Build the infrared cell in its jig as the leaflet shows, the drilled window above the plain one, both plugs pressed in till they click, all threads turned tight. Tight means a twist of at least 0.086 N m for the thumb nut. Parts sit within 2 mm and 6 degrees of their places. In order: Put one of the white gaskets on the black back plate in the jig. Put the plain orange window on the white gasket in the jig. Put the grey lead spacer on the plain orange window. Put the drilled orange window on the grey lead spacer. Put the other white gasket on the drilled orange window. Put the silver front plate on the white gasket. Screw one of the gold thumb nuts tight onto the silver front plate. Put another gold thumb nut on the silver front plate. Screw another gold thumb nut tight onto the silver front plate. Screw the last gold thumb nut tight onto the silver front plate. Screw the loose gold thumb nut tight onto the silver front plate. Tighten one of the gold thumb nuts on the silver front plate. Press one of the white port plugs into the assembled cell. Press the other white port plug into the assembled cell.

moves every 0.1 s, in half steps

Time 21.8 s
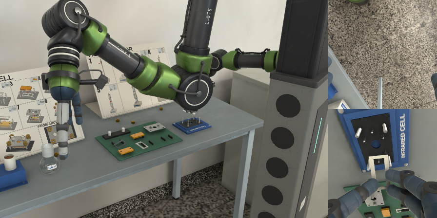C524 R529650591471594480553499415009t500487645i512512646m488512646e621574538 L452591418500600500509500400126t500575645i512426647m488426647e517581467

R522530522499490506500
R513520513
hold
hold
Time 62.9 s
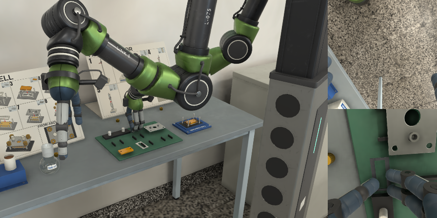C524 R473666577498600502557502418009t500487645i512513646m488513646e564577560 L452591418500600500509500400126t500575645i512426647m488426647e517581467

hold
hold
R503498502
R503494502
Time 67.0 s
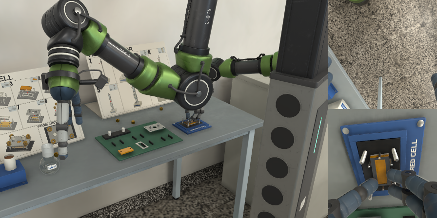C524 R531660593482598488557501418014t500484645i512515647m488515647e619576542 L452591418500600500509500400126t500575645i512426647m488426647e517581467

Rt500496500
hold
hold
R503490499
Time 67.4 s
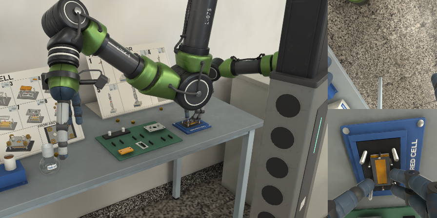C524 R531660593482598488557501418020t500481645i512518646m488518646e619576542 L452591418500600500509500400126t500575645i512426647m488426647e517581467

R504476500501500498500
R505464503505500491500
R510460506512502479500
R511462509517502475500
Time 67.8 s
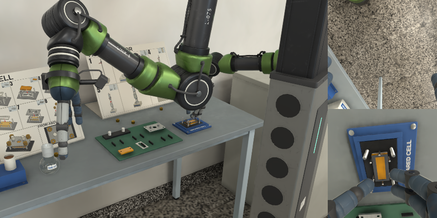C524 R532655594489599492557500418020t500481645i512518646m488518646e621575543 L452591418500600500509500400126t500575645i512426647m488426647e517581467

R510468511518502474500
R508476510514502480500
hold
R503494502503500495500
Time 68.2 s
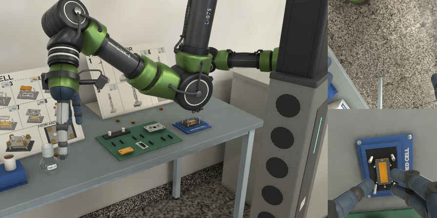C524 R534651596499600500556500417020t500481645i512518646m488518646e621576547 L452591418500600500509500400126t500575645i512426647m488426647e517581467

hold
hold
hold
R491490488502500501500
R477480472503500502500
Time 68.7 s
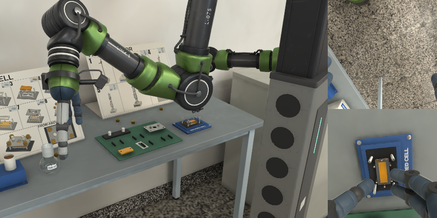C524 R533651595499600500556500417020t500481645i512518646m488518646e621576547 L452591418500600500509500400126t500575645i512426647m488426647e517581467

R454480449505500503500
R435488429507498504500
R422494416509498505500
R416498410510498506500
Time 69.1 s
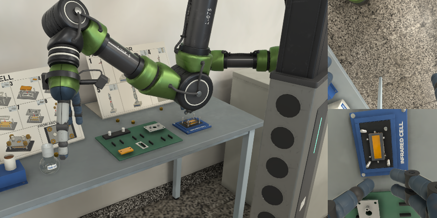C524 R523648585497600505557505418020t500481645i512518646m488518646e619578556 L452591418500600500509500400126t500575645i512426647m488426647e517581467

R413498408509500508500
R414500407509500508500
R415500405508500507500
R416500406508500507500
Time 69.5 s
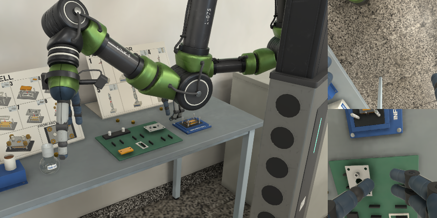C524 R510648571494599510556512418020t500481645i512518646m488518646e606580561 L452591418500600500509500400126t500575645i512426647m488426647e517581467

R415498408508500507500
R415498408508498507500
R415498408508498507500
R415498408510498506500
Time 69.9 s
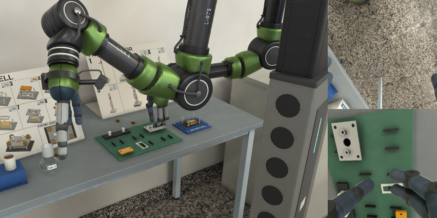C524 R493648553489598516556519420020t500481645i512518646m488518646e589581558 L452591418500600500509500400126t500575645i512426647m488426647e517581467

R415498408510500506500
R415500408509500508500
R420512411508500507500
R427526419508500507500
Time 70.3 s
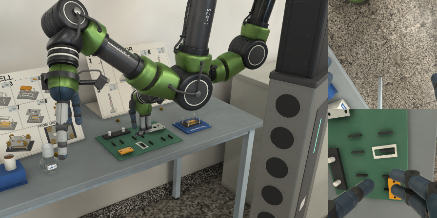C524 R478649537486596522555527421020t500481645i512518646m488518646e571578548 L452591418500600500509500400126t500575645i512426647m488426647e517581467

R446538438
R465542461502498504500
R485532482
hold
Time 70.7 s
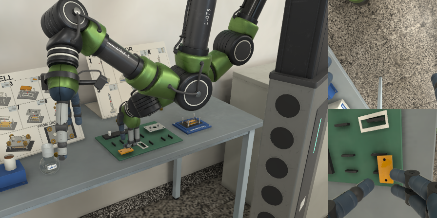C524 R470656529484595525555530422020t500481645i512518646m488518646e558573540 L452591418500600500509500400126t500575645i512426647m488426647e517581467

hold
R503498499500500500500
hold
hold
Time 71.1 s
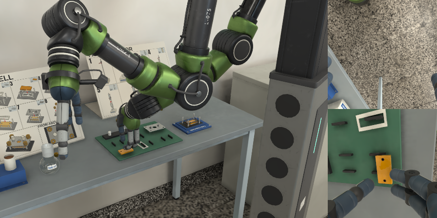C524 R470656529483595525555530422020t500481645i512518646m488518646e557572540 L452591418500600500509500400126t500575645i512426647m488426647e517581467

hold
R501500503491500495500
R500502507482500491500
R497506512471500485500
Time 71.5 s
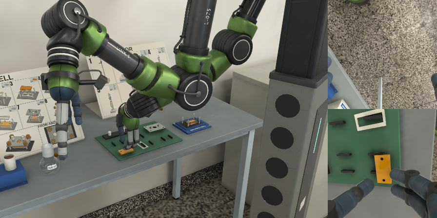C524 R470656529486597521556525421020t500481645i512518646m488518646e557573541 L452591418500600500509500400126t500575645i512426647m488426647e517581467

R496510514467500481500
R496518511471500483500
R498526508478500489500
R500528504489500496500
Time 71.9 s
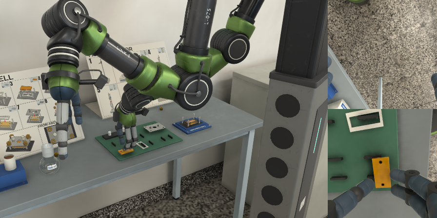C524 R469659530495600506557508418020t500481645i512518646m488518646e556573544 L452591418500600500509500400126t500575645i512426647m488426647e517581467

R502522501
R503512499
hold
hold
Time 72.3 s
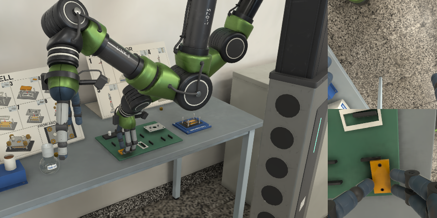C524 R469663530496600502557504418020t500481645i512518646m488518646e554572544 L452591418500600500509500400126t500575645i512426647m488426647e517581467

hold
Rt500504500i500495500m500495500
hold
Rt500504500
Rt500504500i500495500m500495500
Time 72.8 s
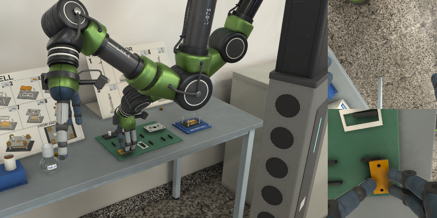C524 R469663531496600502557504418013t500484645i512514647m488514647e554572544 L452591418500600500509500400126t500575645i512426647m488426647e517581467

Rt500504500i500495500
Rt500504500m500496500
Rt500504498i500497498m500497498
Rt500508496i500494497m500494497
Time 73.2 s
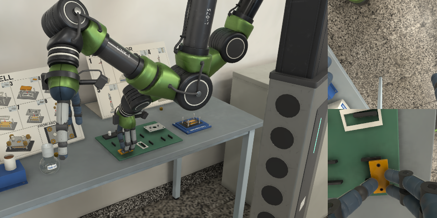C524 R469663531496600502557504418008t500486646i512511647m488511647e554572544 L452591418500600500509500400126t500575645i512426647m488426647e517581467

Rt500511494i500493496m500492496
Rt500512495i500492497
R502492501
R502480501t500512495
